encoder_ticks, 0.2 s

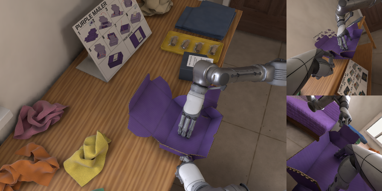R joints 57 29 -38 85 82 -78 -37, 683 -35 796, 1 4 -100, 2 100 4, 104, tips 9 -12 132, 25 113 135, 6 113 136, -11 113 132. L joints 24 37 -9 123 54 -76 -1, 622 216 838, 21 -19 -96, -70 66 -28, 0, tips 27 -85 102, 31 -118 131, 5 -43 71, -11 -41 63. Torso joints 585. Base. Camera 558 685 1832, 28 -58 -77, -90 -43 -1
2696,2375,1611,3017,2984,1159,1629,104,9,-12,132,25,113,135,6,113,136,-11,113,132,2324,2466,1941,3444,2667,1181,2042,0,27,-85,102,31,-118,131,5,-43,71,-11,-41,63,585,0,0,2048

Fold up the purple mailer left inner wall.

2693,2368,1602,3000,2982,1158,1621,93,10,-6,133,25,113,135,5,115,137,-11,114,132,2416,2480,1912,3380,2762,1131,1995,0,27,-85,103,31,-119,130,6,-43,70,-11,-41,63,584,0,0,2048
